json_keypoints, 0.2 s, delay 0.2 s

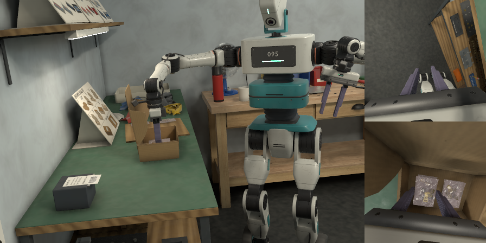R 546 -418 49, -1 0 -100, -87 -49 0, 71. L 397 264 171, 4 -25 -97, 17 -95 26, 40. Base. Camera 1944 399 568, -87 -43 -26, -42 90 -8
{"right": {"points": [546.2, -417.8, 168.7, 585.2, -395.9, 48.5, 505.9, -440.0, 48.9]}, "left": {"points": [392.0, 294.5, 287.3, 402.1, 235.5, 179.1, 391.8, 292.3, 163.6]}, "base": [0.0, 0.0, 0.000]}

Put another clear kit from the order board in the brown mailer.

{"right": {"points": [546.3, -417.6, 155.2, 592.2, -392.0, 35.0, 499.8, -443.4, 35.3]}, "left": {"points": [391.8, 294.6, 287.2, 402.0, 235.6, 178.9, 391.7, 292.4, 163.5]}, "base": [-0.1, 0.1, 0.000]}
